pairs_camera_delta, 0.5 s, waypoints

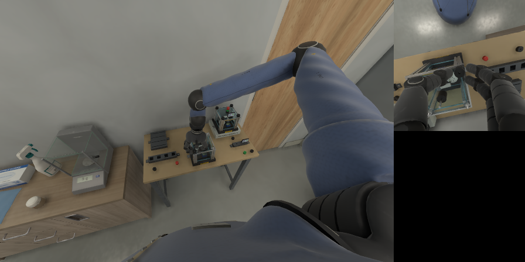R -12 117 819, -6 66 75, -100 -6 -3, 27, tips 0 -26 176, 15 23 178, -15 23 178. Base. Head -14 48. Camera 857, 0 -67 -75

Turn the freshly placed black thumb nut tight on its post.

position x=+0 y=-1 z=+1 rotation rx=-0.2 ry=-36.3 rz=-41.2 grip=+2 thumb thumb_x=+0 thumb_y=+0 thumb_z=+0 index index_x=+0 index_y=+1 index_z=+0 middle middle_x=+0 middle_y=+1 middle_z=+0 | base forward=+0 left=+0 turn_left=+0.0 | head pan=+0.1 tilt=+0.0
